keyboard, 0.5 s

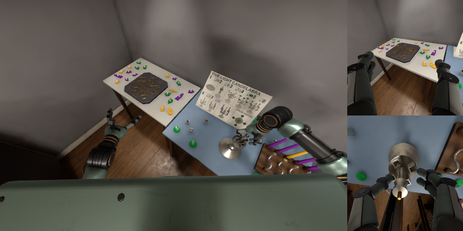R 398 615 237, 0 100 1, 91 0 -42, 51, tips 0 -35 146, 12 33 147, -12 33 146. L -253 505 325, 6 25 97, 98 17 -10, 126, tips 0 75 145, 12 -74 147, -12 -74 147. Base. Camera 1567, 0 84 54, 100 0 0

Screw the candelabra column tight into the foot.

R> a1 w8 q55 x2
